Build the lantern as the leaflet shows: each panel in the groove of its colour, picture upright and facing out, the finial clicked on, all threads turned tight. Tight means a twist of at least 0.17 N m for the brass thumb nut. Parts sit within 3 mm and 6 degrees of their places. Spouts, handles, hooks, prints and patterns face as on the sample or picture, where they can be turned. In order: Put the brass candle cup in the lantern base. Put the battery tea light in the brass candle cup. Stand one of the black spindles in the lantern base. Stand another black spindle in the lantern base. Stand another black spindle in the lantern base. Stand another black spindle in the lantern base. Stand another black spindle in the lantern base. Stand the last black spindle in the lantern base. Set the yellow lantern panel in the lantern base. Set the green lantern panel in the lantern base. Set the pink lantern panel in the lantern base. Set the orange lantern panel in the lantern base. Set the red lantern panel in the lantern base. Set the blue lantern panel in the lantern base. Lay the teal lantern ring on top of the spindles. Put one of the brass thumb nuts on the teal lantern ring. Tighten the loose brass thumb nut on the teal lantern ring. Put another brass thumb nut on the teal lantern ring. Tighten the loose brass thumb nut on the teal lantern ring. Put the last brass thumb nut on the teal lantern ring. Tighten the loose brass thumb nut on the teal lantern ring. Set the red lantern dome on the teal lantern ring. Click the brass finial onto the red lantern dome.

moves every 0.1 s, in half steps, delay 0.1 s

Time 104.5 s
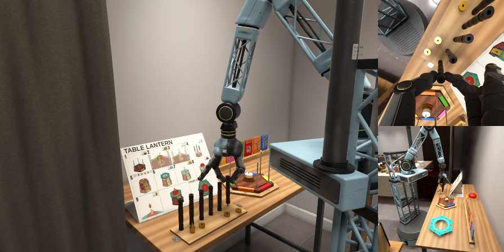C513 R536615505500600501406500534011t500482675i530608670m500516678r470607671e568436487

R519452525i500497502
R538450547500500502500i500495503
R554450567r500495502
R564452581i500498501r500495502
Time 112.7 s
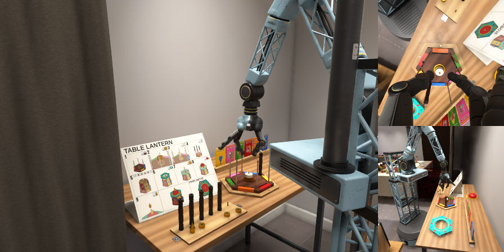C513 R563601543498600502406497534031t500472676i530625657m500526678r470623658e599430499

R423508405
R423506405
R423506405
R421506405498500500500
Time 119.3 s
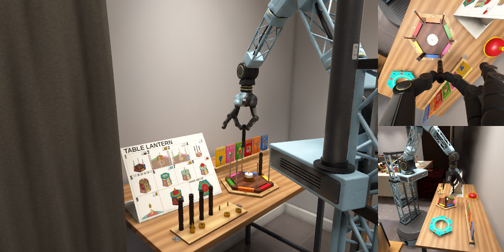C513 R567580582496600501406496534011t500481675i530598676m500515678r470606672e600432502

hold
hold
R498502502
R498504502
R496508501
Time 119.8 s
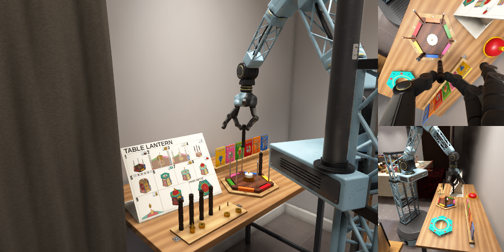C513 R567580582496600501406496534011t500481675i530598676m500515678r470606672e600432502

R496508501
R496508501
R498508502
R498510500
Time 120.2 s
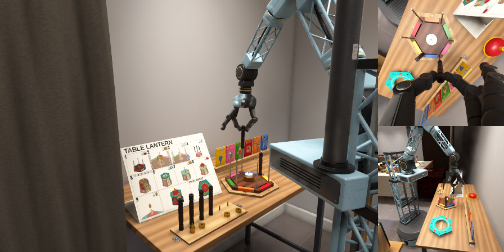C513 R566581583496600501406496534011t500481675i530598676m500515678r470606672e600432503

R498510500
R500508500
R502508500
R502508500
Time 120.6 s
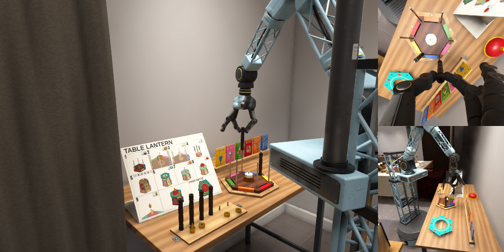C513 R566583583496600501406496534011t500481675i530598676m500515678r470606672e599433505

R500508500
R500506500
R500504500
hold
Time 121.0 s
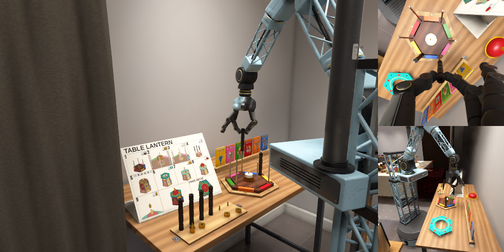C513 R566585583496600501406496534011t500481675i530598676m500515678r470606672e599434505

hold
hold
R500516500
R500536500
R500562500
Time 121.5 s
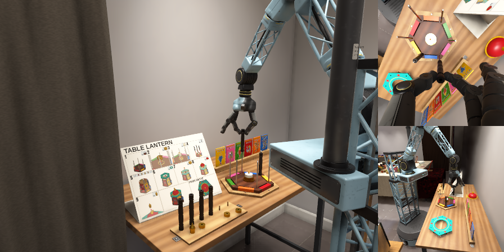C513 R566587583496600501406496534011t500481675i530598676m500515678r470606672e599434506

R500578500
R500588498
R498588500
R498578500
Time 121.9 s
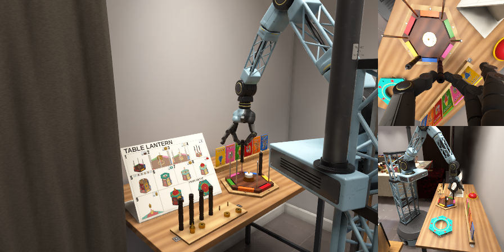C513 R566602583497600501406496534011t500481675i530598676m500515678r470606672e595441515

R500564500
R500546500
R500530498
R500514498
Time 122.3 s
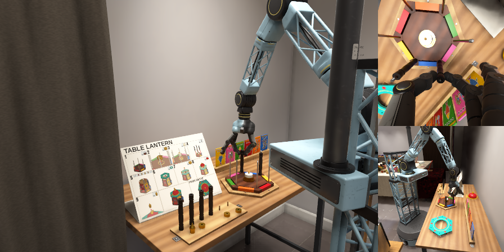C513 R566615583497600501406496534011t500480675i530598676m500515678r470606672e593448523

hold
R500500500
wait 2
Rt500506498m500490496r500501499
R500502500t500501500m500499500r500501500
Rt500499500m500501500
Rr500501499
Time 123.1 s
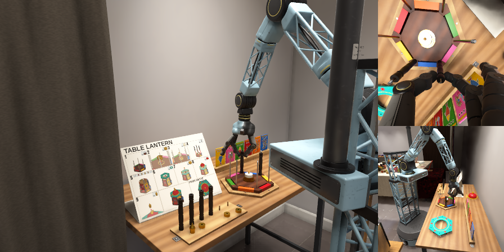C513 R566616582496600501406496534012t500480676i530598676m500516678r470605672e592449524

Rt500499500m500501500
Rt500499500
Rt500495500i500502499m500505500r500502499
Rt500493500i500514492m500507500r500510493
Ri500515491r500513490
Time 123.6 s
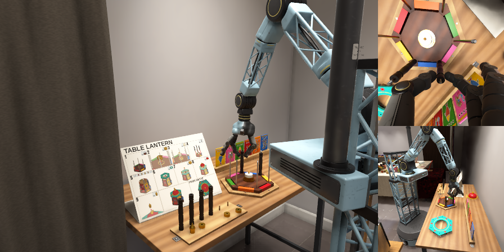C513 R566616582496600501406496534019t500477676i530599675m500519678r470607671e592449524

Rt500498500i500514491m500503500r500511492
R500490500t500501500i500510493r500511491
R500472500i500510492
R500456500i500509493r500504496
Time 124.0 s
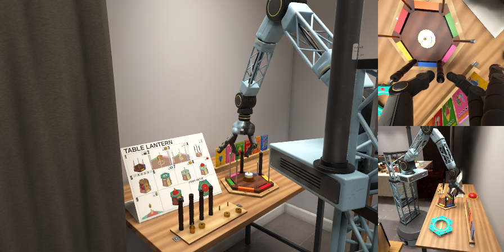C513 R566615583496600501406496534027t500473676i530616665m500523678r470621660e592449524

R500448500i500507493r500505496
R499450492t500498500m500503500
R497458479i500503497
R492468453i500503497r500501499
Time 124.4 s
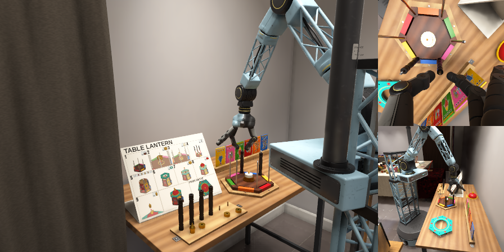C513 R565605582496600501406496534027t500474676i530620661m500524678r470624658e595443518

R486476424i500503497
R481486397i500503497
R479492384498500498500i500503497e478466435
R477498382i500503497
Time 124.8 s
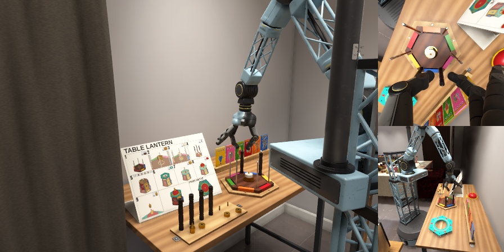C513 R563601565496600502406496534031t500472676i530619662m500526678r470625657e594436508

R473500384498500498500
R468500385i500507494
R460500386
R452502389498500498500i500507494
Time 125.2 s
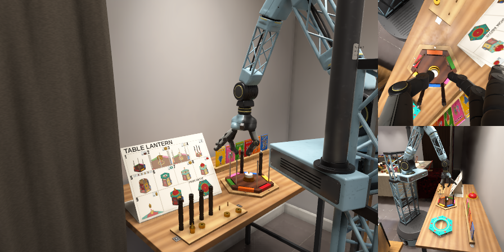C513 R557601542497600502406497534031t500472676i530620662m500526678r470624657e590431495

R445502392
R439500397
R434500401
R427500406498500500500
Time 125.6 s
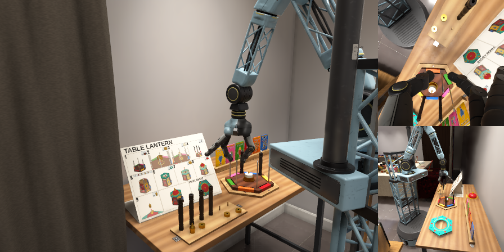C513 R546601521499600502406498534031t500472676i530625657m500526678r470624657e584428484

R423500409
R418500413
R416504415498500500500
R417512421
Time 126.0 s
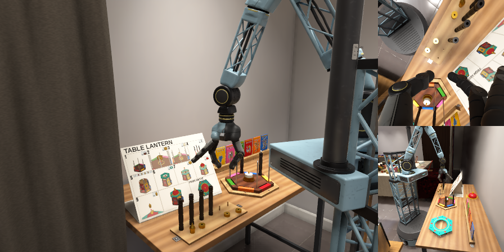C513 R531601503499600501406499534031t500472676i530625657m500526678r470624657e575428474

R423522428
R442528446500500500500
R468534468
R487528488
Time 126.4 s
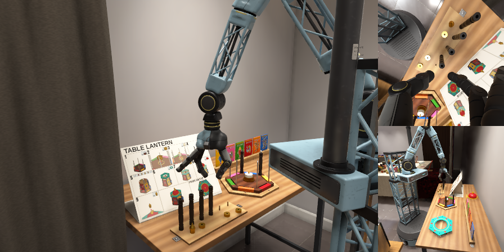C513 R517606490500600501406500534031t500472676i530625657m500526678r470624657e564432467

R498516498
hold
hold
hold
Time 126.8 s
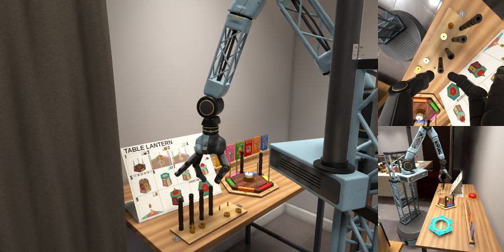C513 R516609489500600501406499534031t500472676i530625657m500526678r470624657e560434467

hold
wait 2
R500514502498500500500
R500528502
R500540502
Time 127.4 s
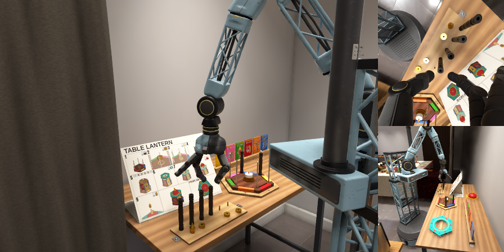C513 R516609489500600501406500534031t500472676i530625657m500526678r470624657e560435468

R500538500t500501500m500498500
R502538498t500505500m500494500
R502532500
R500522500m500494500
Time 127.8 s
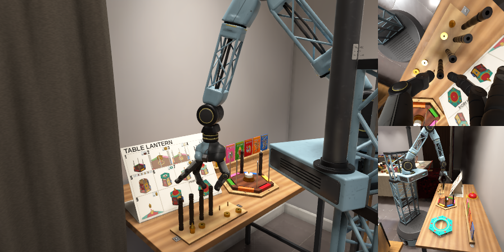C513 R516617489500600500406500534028t500473676i530625657m500525678r470624657e554440471

Rt500505500m500494500
Rt500504500m500494500
Rt500504500m500494499
Rt500505500m500494499
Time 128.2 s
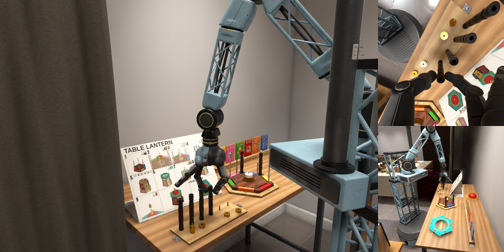C513 R516620489500600500406500534016t500478676i530625657m500518679r470624657e552442473

Rt500504499i500499501m500492497r500499501
Rt500509497i500495504m500485494r500494505
Rt500512494i500491507m500479490r500493506
Ri500492507r500493506
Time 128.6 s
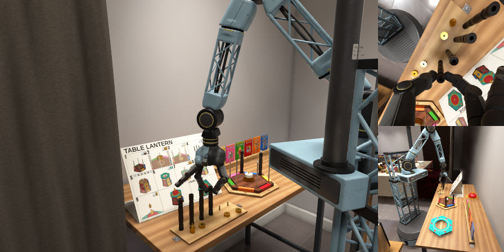C513 R516620489500600500406500534012t500480676i530623658m500516678r470623658e552442473

Rt500513495i500492506m500479491r500492506
Ri500492506r500492506
R502490500i500492506r500492506
R502474500i500492505r500492505
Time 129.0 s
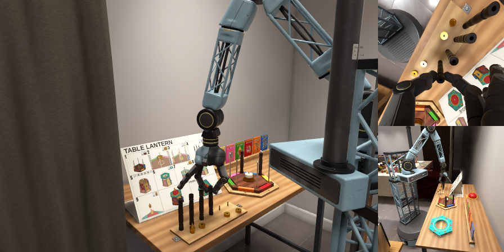C513 R516620489500600500406500534011t500481675i530613667m500515678r470614666e552442473

R502460500r500493504e527474477
R500454500i500497502r500496502e531472476
R502450502i500496502r500495503
R507444507t500513495i500495502r500494503
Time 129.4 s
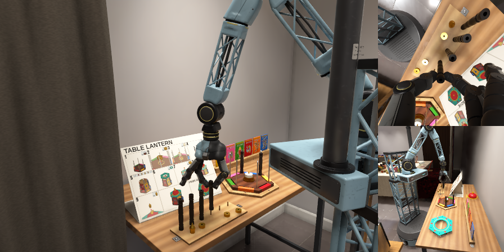C513 R516613489500600500406500534011t500481675i530605672m500515678r470605671e557437469

R526436519i500498501
R546428536i500497502
R566430553i500495502r500496502
R581442563i500497501r500496502
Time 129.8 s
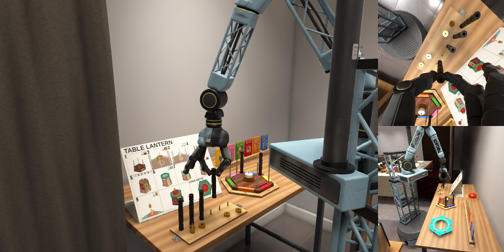C513 R521601492499600500406499534011t500481675i530602673m500515678r470599675e569429467

R588454568500500500500
R590462572i500497501
R592462572
R592464572502500500500
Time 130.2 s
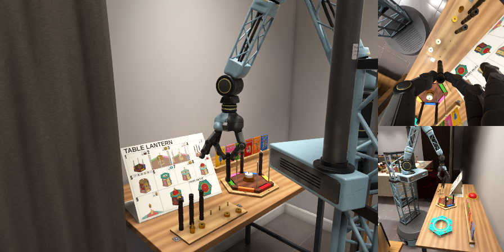C513 R537590506499600500406499534011t500481675i530598675m500515678r470596676e586423469

R592464572
R592464572
R590464572
R590466570500500500500
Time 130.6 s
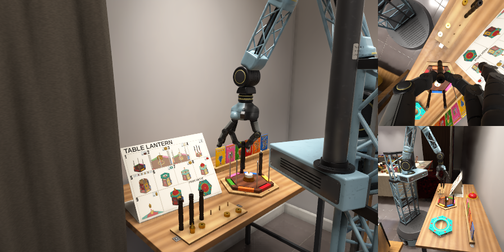C513 R556583520498600501406498534011t500481675i530595676m500515678r470595676e599419469

R590464572
R592464572
R592468572
R592474572502500500500
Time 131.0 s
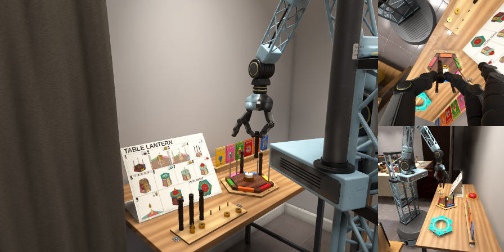C513 R573576535497600500406497534011t500481675i530595676m500515678r470595676e608418468

R584488567
R570510555
R547528538e485512540
R523538521
